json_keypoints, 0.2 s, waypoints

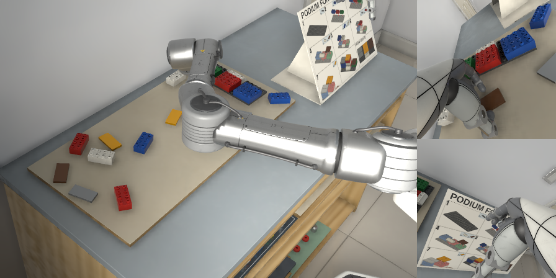R 611 -177 299, 0 0 -100, 100 0 0, 104, tips 9 -10 133, 25 112 135, 7 113 135, -11 113 131. L 747 247 21, 0 0 -100, -52 85 0, 25, tips 15 -22 122, 17 -80 123, 7 -47 80, -11 -43 71. Base. Camera -295 985 979, 60 -45 -66, -54 -84 9
{"right": {"points": [611.0, -176.4, 418.8, 548.8, -176.5, 299.0, 672.5, -176.5, 298.6], "thumb": [8.8, -10.0, 133.1], "index": [24.9, 112.2, 134.9], "middle": [6.5, 112.7, 135.3], "ring": [-11.4, 113.1, 131.3]}, "left": {"points": [747.4, 247.2, 141.0, 735.4, 266.1, 21.0, 759.1, 227.3, 21.1], "thumb": [15.0, -21.9, 121.9], "index": [17.0, -79.9, 123.3], "middle": [6.6, -47.1, 80.2], "ring": [-10.8, -43.2, 71.4]}, "base": [0.0, 0.0, 0.000]}

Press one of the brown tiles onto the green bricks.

{"right": {"points": [610.5, -176.7, 419.1, 548.2, -176.7, 299.4, 671.9, -176.7, 298.9]}, "left": {"points": [746.0, 247.0, 138.9, 734.4, 265.9, 18.9, 758.0, 227.4, 19.0], "thumb": [14.7, -21.8, 121.8], "middle": [6.6, -46.7, 80.1], "ring": [-10.1, -43.3, 71.5]}, "base": [-0.1, 0.0, 0.000]}
